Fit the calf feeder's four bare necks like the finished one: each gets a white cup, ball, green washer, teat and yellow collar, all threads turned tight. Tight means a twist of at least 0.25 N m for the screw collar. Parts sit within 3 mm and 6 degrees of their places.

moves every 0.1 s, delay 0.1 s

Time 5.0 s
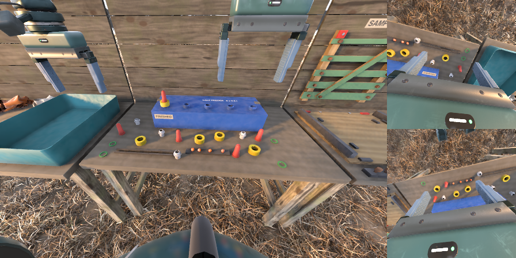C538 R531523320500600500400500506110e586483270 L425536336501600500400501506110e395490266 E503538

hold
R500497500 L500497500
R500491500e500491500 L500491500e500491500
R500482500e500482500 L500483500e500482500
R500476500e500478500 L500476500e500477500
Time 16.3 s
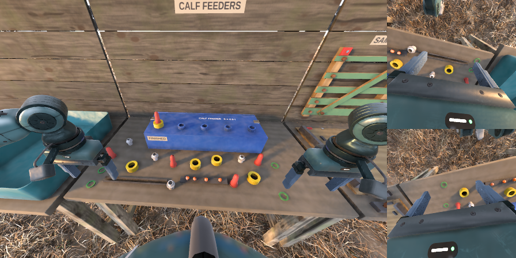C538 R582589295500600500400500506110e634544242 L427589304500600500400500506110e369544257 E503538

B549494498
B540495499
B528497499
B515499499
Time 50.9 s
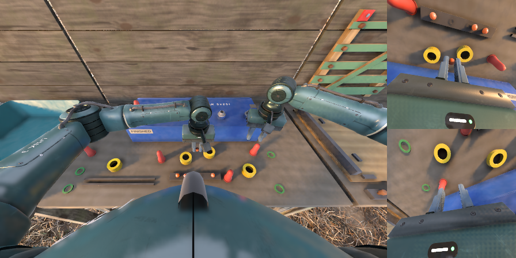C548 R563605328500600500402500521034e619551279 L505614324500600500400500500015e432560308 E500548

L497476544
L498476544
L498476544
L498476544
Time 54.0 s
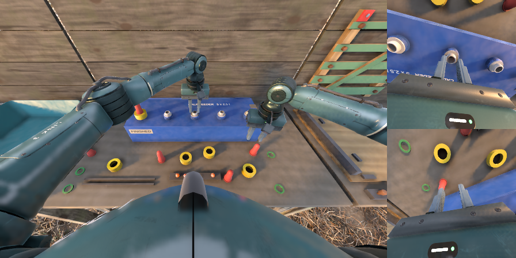C548 R563605328500600500402500521034e619551279 L503601366500600500400500500025e452547311 E500548

R495501498500502500496 L497490499e494492501
R490503496500505500500 L492482496500500500526
R484505494500508500500 L477489487
R479506492500510500500 L463502478
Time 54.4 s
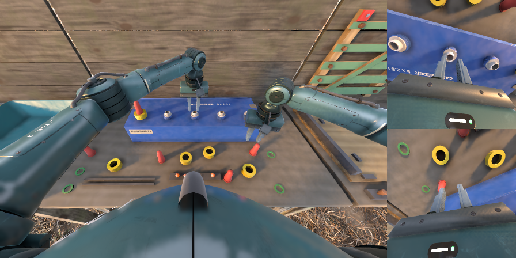C548 R561605327500600500403500524030e618552280 L501597365500600500400500500026e449544311 E500548

R476506491500510500500 L455510474
R475507490500511500500 L453511473
R476507490500511500500 L454512473e446508485
R476507491500511500500 L455512473e450506482
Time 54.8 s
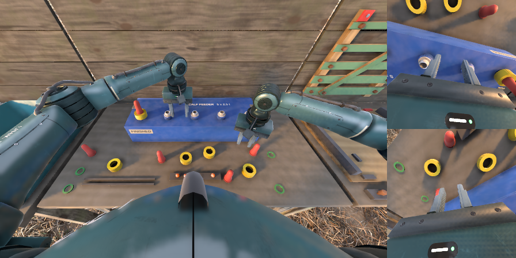C548 R551608324500600500408500539030e614555284 L484599355500600501400500500051e425549309 E500548

R476507491500511500500 L454512473e452506478
R476507490500511500500 L454512473e455507475
R475507490500511500500 L455511473e457504472
R475508491500511500500 L455512473e459502469
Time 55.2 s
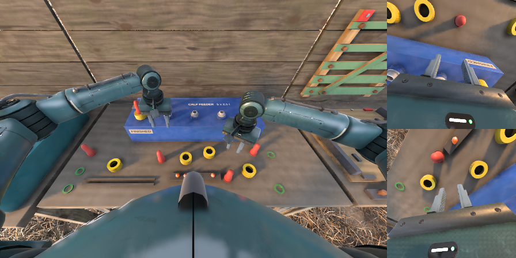C548 R541611320500600500416500554030e608559289 L464604344500600501400500500051e403552299 E500548

R475507491500511500500 L454512474
R476507490500511500500 L455512474499500500500
R476507490500511501500 L455510474
R476507490500511501500 L455511473
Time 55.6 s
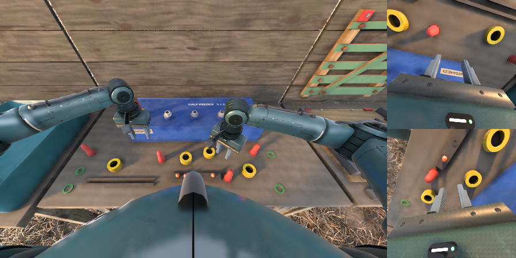C548 R530614316500600500426500567030e601563293 L444609332500600501400500500051e386552285 E500548

R475507491500512500500 L455511473
R475507491500512500500 L455511474
R475507491500511500500e479507508 L455511474
R476507490500511500500 L455511473
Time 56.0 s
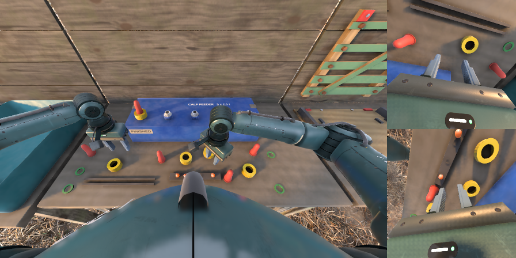C548 R519617312500600500439500579030e592568297 L425613321500600501400500500051e374550266 E500548

R475507491500511500500 L455511473
R475507491500511500500 L455511474
R476507491500511500500 L455511474
R476507490500511500500 L455512473499500500500
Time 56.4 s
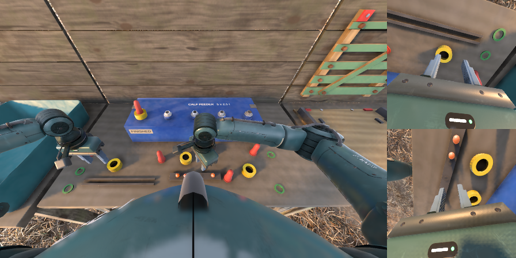C548 R508621308500600500453500588030e582572299 L405618310500600501400500500051e367544247 E500548

R476507490500511500500 L455512473
R477507491500510500500 L455512474
R481507493500509501500 L457513475
R485509495500507501500 L461516477
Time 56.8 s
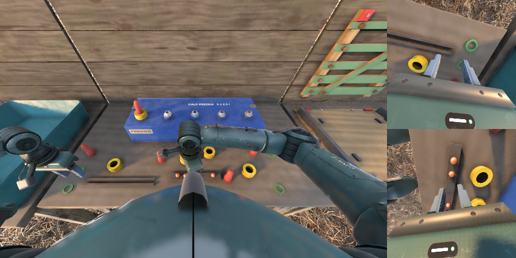C548 R498624304500600500468500595030e572576300 L385623298500600500400500500051e366536233 E500548

R491509497500504500500 L475519485
R496509499 L489520494
L497513499500500500500
R500502500
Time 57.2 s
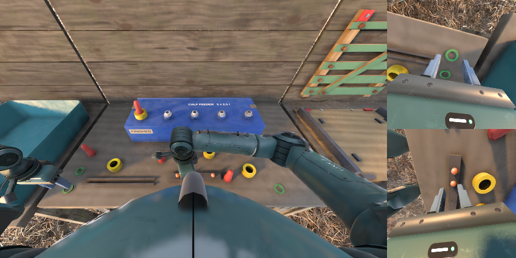C548 R493627302500600500475500597030e568579299 L374631292500600500400500500051e366534230 E500548

hold
hold
hold
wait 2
R500510502 L500509502
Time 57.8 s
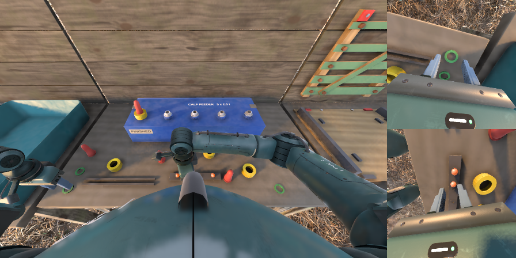C548 R493628302500600500474500597030e568579299 L373632291500600500400500500051e366534230 E500548

R499519505e501503498 L500518503
R499520504 L500520502
R500516501 L499515500
R500509499 L500508500
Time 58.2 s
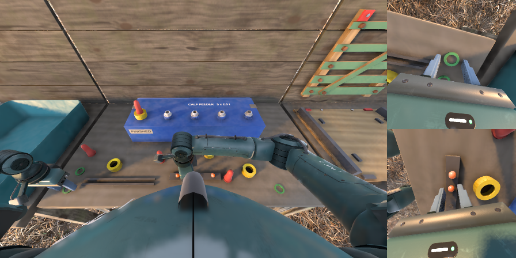C548 R493635304500600500474500597030e567580298 L373639292500600500400500500051e366537233 E500548

hold
hold
R500500500500500500481 L500503500500500500476
R500500500
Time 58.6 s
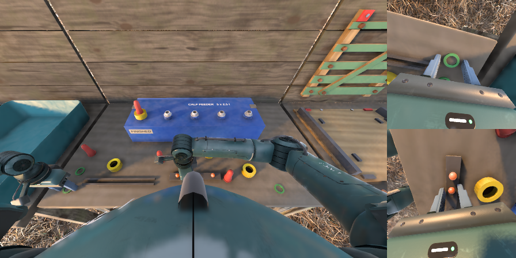C548 R493636303500600500474500597030e567581297 L373639292500600500400500500050e365538234 E500548

hold
hold
hold
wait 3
R500493501 L500490500
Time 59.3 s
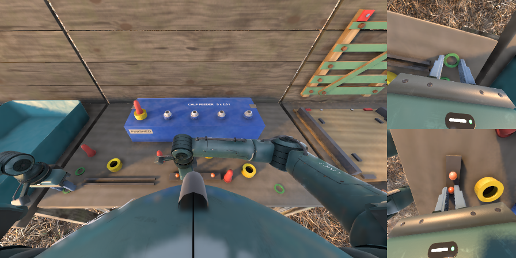C548 R493636303500600500474500597015e567581297 L373639292500600500400500500035e365538234 E500548

R501485501 L504478503
R506476504 L517470511
R511472509 L532470519
R519476516 L541476525
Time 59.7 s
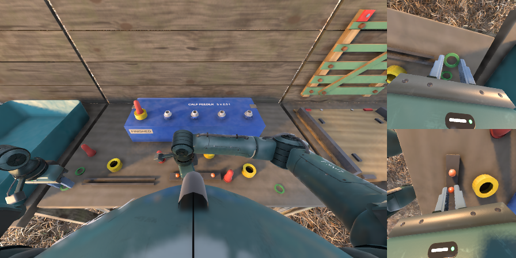C548 R494630304500600500474500597015e569579299 L377632294500600500400500500035e366536232 E500548

R525482521e523485504 L545482528
R528485524e526484502 L546484528
R529486524 L546484529
R529486523 L546485528500500500500e507514540
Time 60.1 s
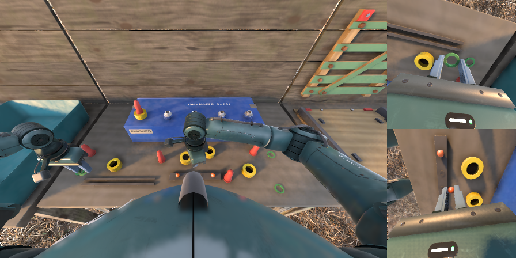C548 R504621312500600500474500597015e577573300 L395623306500600500400500500035e366541241 E500548

R529487523 L546485528
R529487524 L546484529
R529487524 L546485528500500500500
R529487524 L546485529
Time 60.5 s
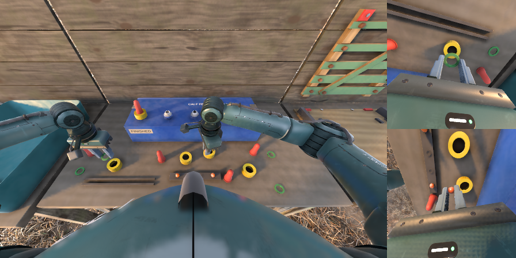C548 R517615322500600500474500597015e587568299 L416616318500600500400500500035e370547259 E500548

R529487524 L546485528
R529487524 L546485528
R529486524e516486496 L546485528
R529487524e514485497 L546485528
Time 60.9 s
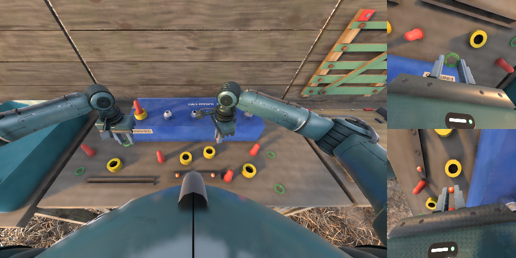C548 R530610333500600500474500597015e594563297 L436609330500600500400500500035e381551279 E500548

R529487524 L546484528501500500500
R529487524 L547484529e540494536
R529486524 L546484529
R529486524 L546485528
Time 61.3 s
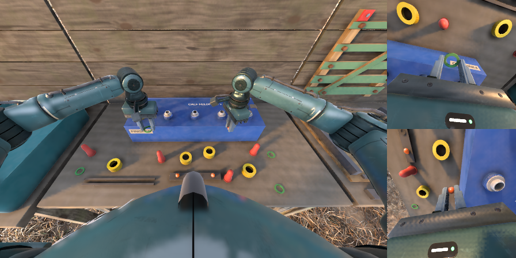C548 R543604343500600499474501597015e599558296 L456602342500600500400500500035e398551296 E500548

R529487524501500500500 L546485528
R529487524 L546485528
R529486524 L546484528
R529487524 L546484528
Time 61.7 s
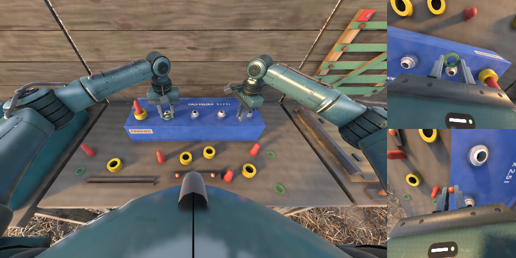C548 R555598353500600500474500597015e602554296 L476596354500600499400500500035e418547307 E500548

R528488524 L546485528
R525494521 L542493526
R521499517 L537501524
R514506512 L526510518
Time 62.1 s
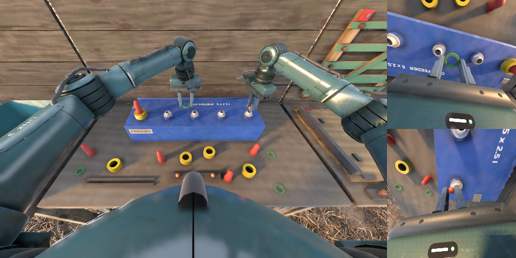C548 R567593363500600500474500597015e600550297 L496591366500600499400500500035e445542312 E500548

R506510506 L513519509
R501510502 L503518504
hold
L499501500
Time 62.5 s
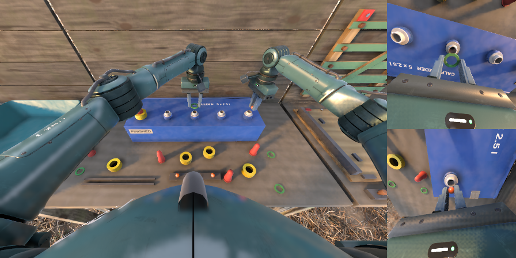C548 R571597366500600500474500597015e600550298 L503597370500600500400500500035e459543310 E500548

hold
hold
hold
hold
L500501500
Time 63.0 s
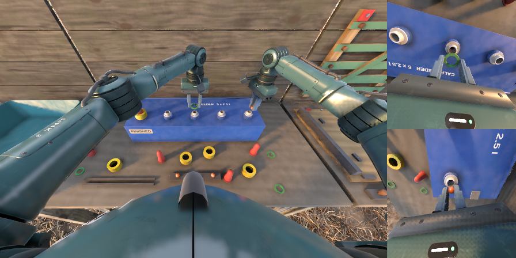C548 R571597366500600500474500597015e600551298 L503597370500600500400500500035e458543310 E500548

R499501499 L500502498
L501502496
R499502500 L500503496
R498502500 L500503496
